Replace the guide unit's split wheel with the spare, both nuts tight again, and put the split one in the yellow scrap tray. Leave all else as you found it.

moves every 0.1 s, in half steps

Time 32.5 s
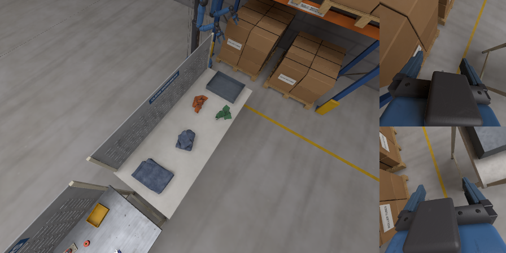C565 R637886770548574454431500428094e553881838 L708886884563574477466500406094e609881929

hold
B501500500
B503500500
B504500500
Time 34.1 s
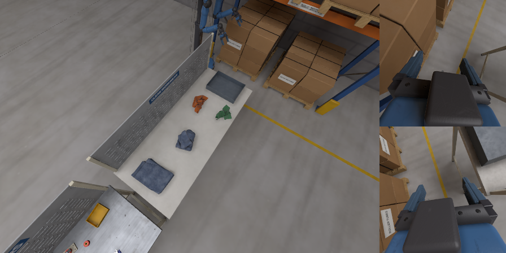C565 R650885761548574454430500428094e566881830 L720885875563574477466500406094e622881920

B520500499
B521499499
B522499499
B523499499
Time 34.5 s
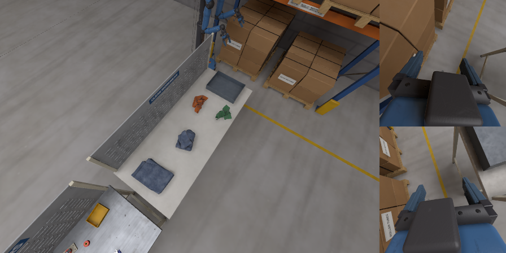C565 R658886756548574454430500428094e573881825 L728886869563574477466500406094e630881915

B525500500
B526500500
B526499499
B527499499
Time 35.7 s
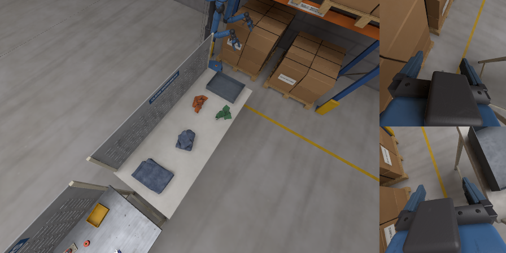C565 R689886733548574453430500429094e606881803 L761886846563574476465500406094e663881892

B536499499
B536499499
B537499499
B538499499
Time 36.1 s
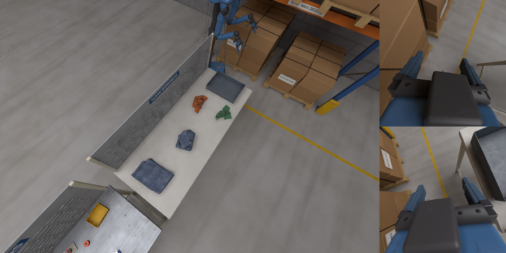C565 R703886724547574453429500429094e619881793 L775886836563574476465500407094e677881883

B539499499
B539499499
B540499499
B540499499
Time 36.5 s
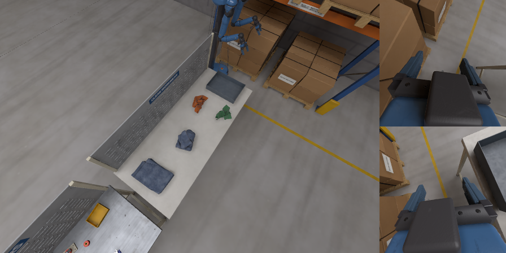C565 R717886714547574453429500429094e634881784 L789886826563574476464500407094e691881873

B541499498
B541498498
B542498499
B542499499
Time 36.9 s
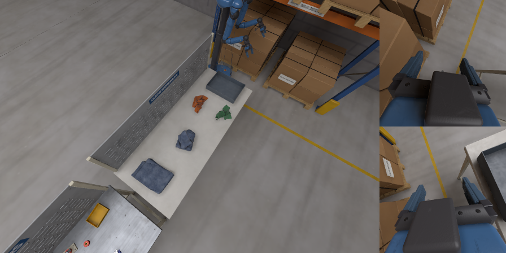C565 R731886703547574453429500430094e649881773 L804886815562574476464500407094e707881862

B542499499
B543499499
B543499499
B544499498
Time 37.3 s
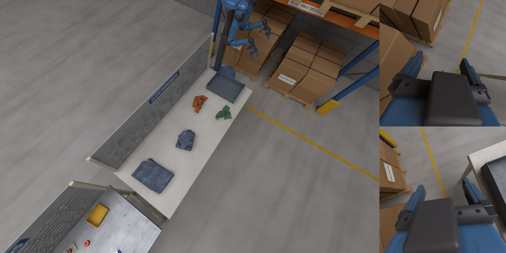C565 R747886692547574452429500430094e664881762 L820886803562574476463500407094e723881851

B544498498
B544498499
B544499499
B544499499
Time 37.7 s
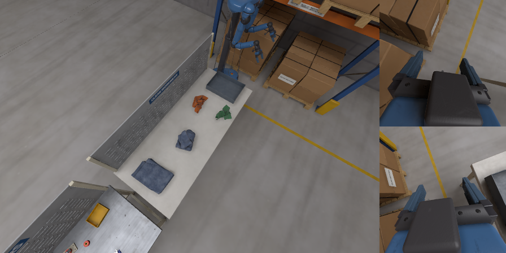C565 R762886680547574452428500430094e680881751 L836886791562574475463500407094e739881840

B544499499
B544499499
B544499498
B544498498
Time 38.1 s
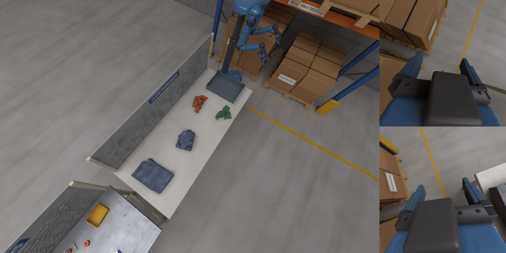C565 R778886668547574452428500431094e696881739 L853886779562574475463500407094e755881828

B544498499
B544499499
B544499499
B544499499
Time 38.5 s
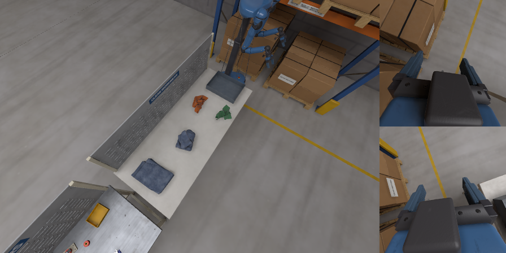C565 R794886656546574452428500431094e712881728 L869885767562574475462500407094e772881816

B544499499
B543499498
B543498498
B542499499
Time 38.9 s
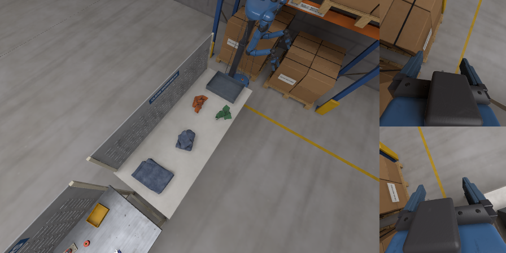C565 R809886645546574452427500431094e728881717 L885886755562574475462500408094e788881805

B542499499
B542499499
B542499499
B541499499
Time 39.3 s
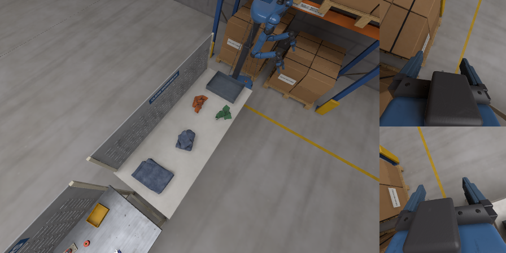C565 R824886633546574452427500431094e743881706 L900886744562574474462500408094e803881794

B540498499
B539498498
B539499498
B539499499
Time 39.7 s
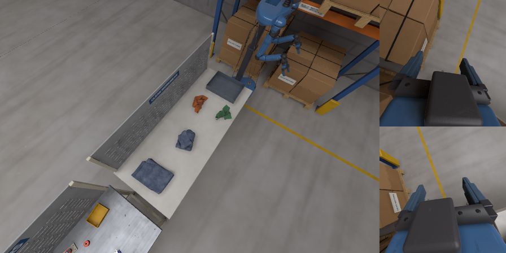C565 R838886622546574451427500432094e757881695 L914886732562574474461500408094e818881783

B538499499
B537499499
B536499499
B536499499
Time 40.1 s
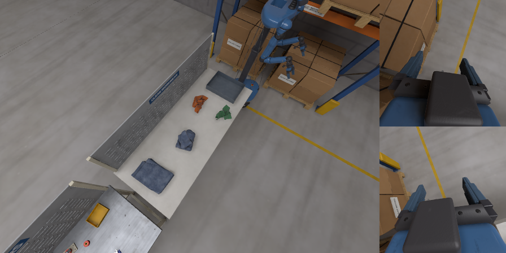C565 R851886612546574451427500432094e770881685 L928886722562574474461500408094e831881773

B535499499
B534499499
B533499499
B532499499
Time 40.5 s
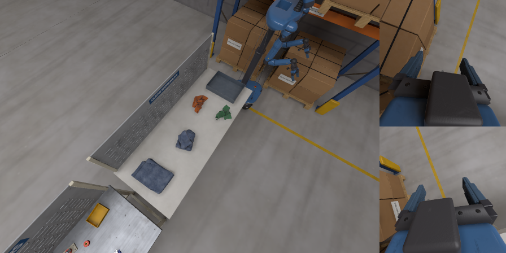C565 R863886603545574451426500432094e783881676 L940886712562574474461500408094e844881763

B532499499
B531499499
B530499499
B528499499
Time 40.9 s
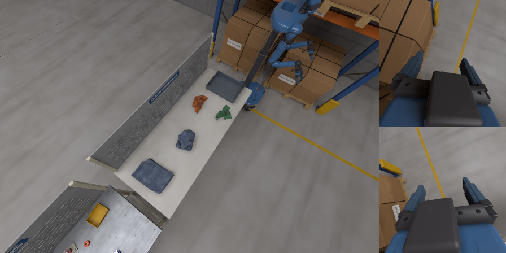C565 R874886594545574451426500432094e794881668 L951886703561574474460500408094e855881755

B527500499
B526500499
B526499500
B525499500
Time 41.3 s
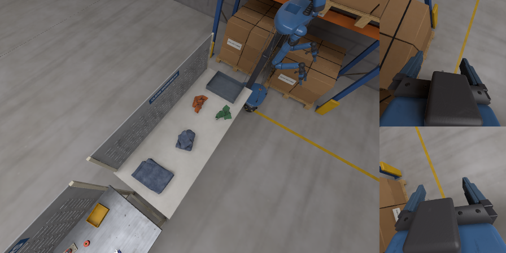C565 R883885587545574451426500433094e803881661 L960886696561574473460500408094e865881748

B523499499
B522499499
B521499499
B520500499
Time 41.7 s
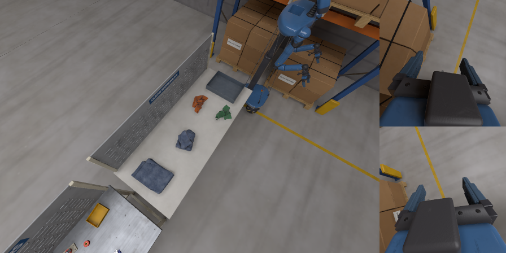C565 R891886581545574451426500433094e811881655 L968886689561574473460500408094e873881741

B519500500
B518500500
B516499499
B515499499
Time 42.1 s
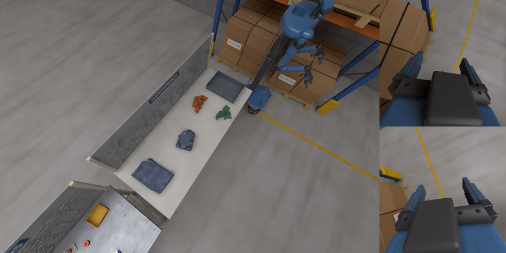C565 R897886576545574451426500433094e817881650 L975886685561574473460500408094e879881736

B514500500
B513500500
B511500500
B510500500
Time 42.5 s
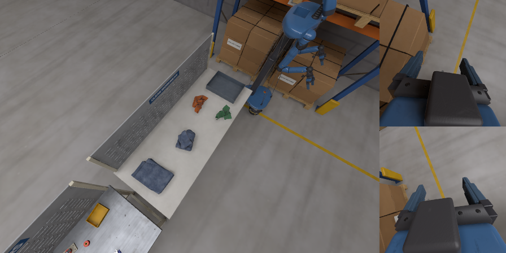C565 R901886572545574451426500433094e822881646 L979886681561574473460500408094e884881733

B509500500
B508499500
B506499499
B505500499
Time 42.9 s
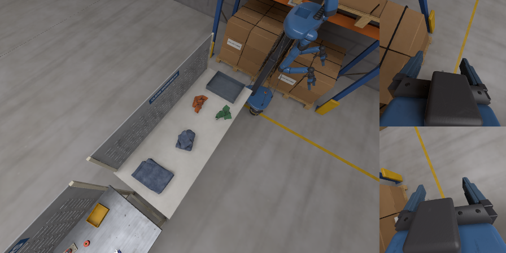C565 R904886570545574451426500433094e824881644 L982886679561574473460500409094e887881731

B504500500
hold
hold
B501500499
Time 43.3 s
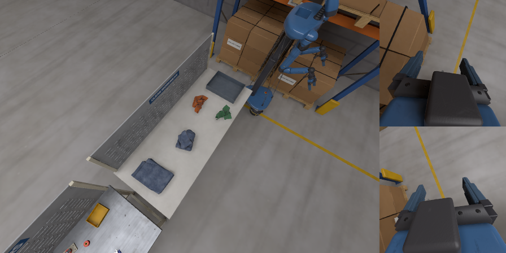C565 R905886569545574451426500433094e825881644 L983886678561574473460500409094e887881730

B503500498
B504500496
B506500494
B508500492
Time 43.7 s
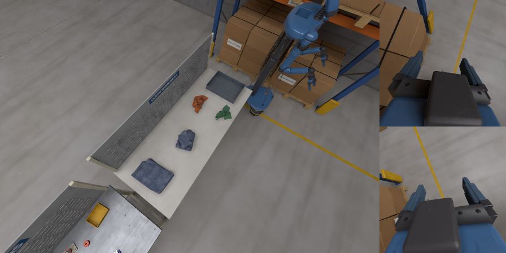C565 R904885568544574450425500434094e826881643 L984885675561574472458500409094e889881729

B510499490
B512499489
B513499487
B515499485
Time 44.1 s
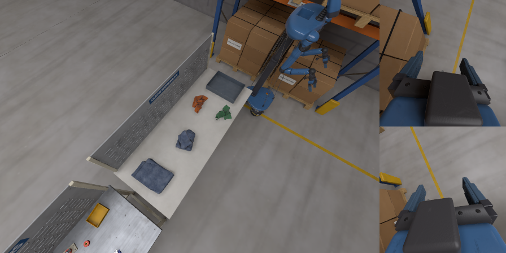C565 R904886563543574448423500437094e828881640 L987886667560574470455500411094e894881724

B517499483
B519499481
B520499479
B522499478
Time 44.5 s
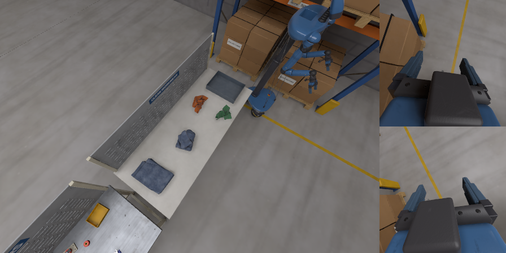C565 R903885554539574446419500441094e832881636 L992886654558574467450500413094e902881716

B524499476
B526498475
B527498473
B528498472
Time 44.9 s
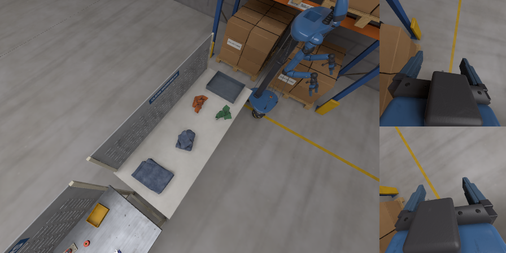C565 R900885543535574443415500448094e836881630 L997886635555574462444500417094e913881704

B530498470
B532497469
B532497468
B533498466
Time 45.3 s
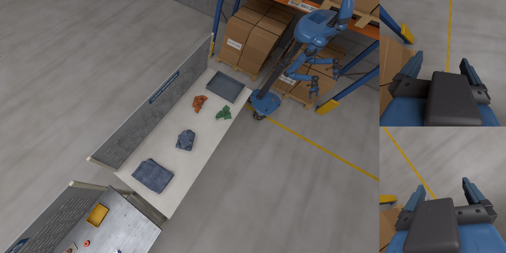C565 R896885529529574440410500456094e840881622 L999886612551574457436500423094e924881688

B535498464
B536497464
B537497463
B538497462
